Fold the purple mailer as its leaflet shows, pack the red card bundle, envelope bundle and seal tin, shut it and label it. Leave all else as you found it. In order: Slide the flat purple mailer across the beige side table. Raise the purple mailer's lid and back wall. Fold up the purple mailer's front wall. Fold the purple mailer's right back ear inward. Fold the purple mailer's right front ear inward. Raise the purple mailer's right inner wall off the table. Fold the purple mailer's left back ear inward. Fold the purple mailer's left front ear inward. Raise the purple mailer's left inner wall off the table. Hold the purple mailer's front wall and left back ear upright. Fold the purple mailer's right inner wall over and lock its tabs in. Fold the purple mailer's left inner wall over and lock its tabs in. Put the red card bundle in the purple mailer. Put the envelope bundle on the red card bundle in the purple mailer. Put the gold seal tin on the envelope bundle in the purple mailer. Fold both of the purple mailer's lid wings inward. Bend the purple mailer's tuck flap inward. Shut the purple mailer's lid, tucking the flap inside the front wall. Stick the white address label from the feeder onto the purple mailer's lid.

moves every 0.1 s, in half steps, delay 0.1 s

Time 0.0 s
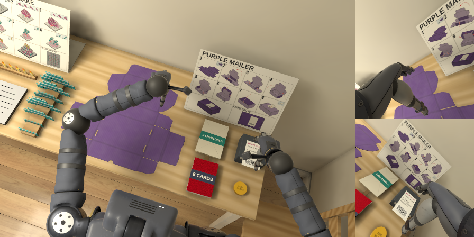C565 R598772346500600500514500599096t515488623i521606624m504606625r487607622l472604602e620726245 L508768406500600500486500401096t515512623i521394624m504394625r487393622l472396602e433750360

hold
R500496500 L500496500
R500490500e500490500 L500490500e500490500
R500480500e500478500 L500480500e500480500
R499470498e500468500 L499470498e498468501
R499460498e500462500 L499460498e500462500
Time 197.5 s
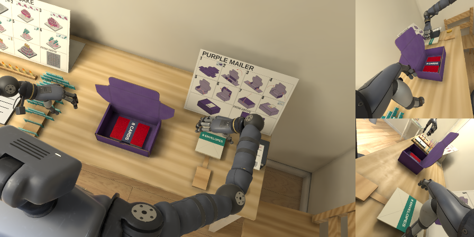C565 R563802372496600501405496532096t515470612i521623613m504623614r487624611l471620589e562743296 L413776386526596492410521462060t515491624i523416625m506416625r490460566l479461560e316703346

R501568502
R500546500
R500530500
R500514500
hold
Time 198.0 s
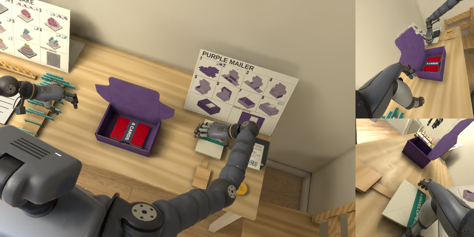C565 R564816373496600501405495532096t515470612i521623613m504623614r487624611l471620589e556747302 L413776386525596492410521462060t515491624i523416625m506416625r490460566l479461560e316703346

hold
Rt500501501i500497502m500498502r500497502l501498502
Rt501504503i500495504m500495504r500494504l501496504
Ri500495504m500495504l501496504
Rt500503502i500495504m500495504r500495504l500495504
Rt500502501i500494504m500495503r500495503l500495504
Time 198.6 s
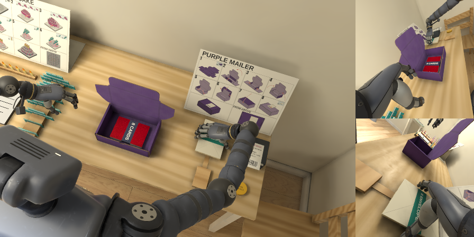C565 R564816373496600502405496532096t515474615i521617618m504618619r487618615l472615594e556747302 L413776386525596492410521462060t515491624i523416625m506416625r490460566l479461560e316703346

Rt500502501i500493504m500494503r500495503l500495504
Rt500503502i500493504m500494503r500495503l500494504
Rt500504502i500494503m500495503r500496503l500495504
Rt500505503i500494503m500496503r500495503l500495504
Rt500504502i500499500m500495502r500495502l500496503
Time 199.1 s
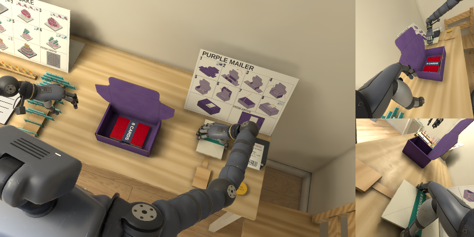C565 R564816373496600502405495532096t515479618i521609623m504610623r487611620l472608600e556747302 L413776386525596492410521462060t515491624i523416625m506416625r490460566l479461560e316703346

Rt500499499i500499500m500495501r500494502l500495503
Rm500495501r500495501l500496502
Rt500507502i500496501m500499500r500501500l500498501
Rt499516505i500494502m500499500r500499500
Rt499521506i500491503m500497500r500497501
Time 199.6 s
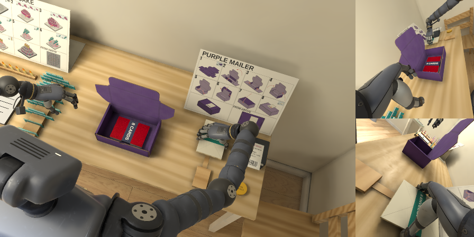C565 R564816373496600502405495531096t516481619i521608623m504607625r487608621l472601604e556747302 L413776386525596492410521462060t515491624i523416625m506416625r490460566l479461560e316703346

Rt498516504i500489504m500494501r500497501
Rt498514503i500487504m500492501
Rt498513503i499486504r501496501
Rr501495501
hold
R500496500
R500490500
R500476500
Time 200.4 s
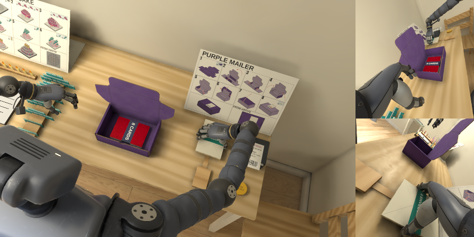C565 R564815373496600501405496531096t516484621i521610622m504608624r487609620l472602604e556747302 L413776386525596492410521462060t515491624i523416625m506416625r490460566l479461560e316703346

R500462500t497513503i500487504m501492502r501497501e517484486
R500450500
R499444498500502500500
R486446487500516500500
R469450474500532500500
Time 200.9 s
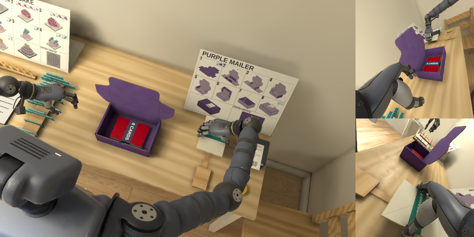C565 R563803373496600502406496533096t515484621i521610622m504609625r488609620l472602604e562744294 L413776386525596492410521462060t515491624i523416625m506416625r490460566l479461560e316703346

R451458459500548500500
R439464454500560500500t497512502i499486504r500495501
R430468452501566502500
R427474463501562502500
R425482473501558502500
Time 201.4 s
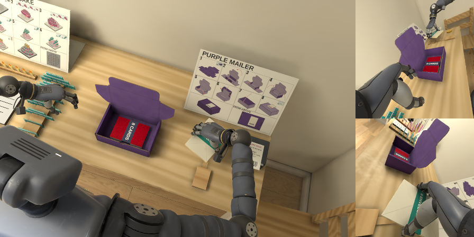C565 R549794362498600503433497574096t515484621i521610622m504609625r488609620l472602604e570737265 L413776386525596492410521462060t515491624i523416625m506416625r490460566l479461560e316703346

R426488482501556502500
R418492493499556503500
R410496507499554503500
R398502519501556502500t497510502r500496501e454598533
R382504527500562500500e423634562
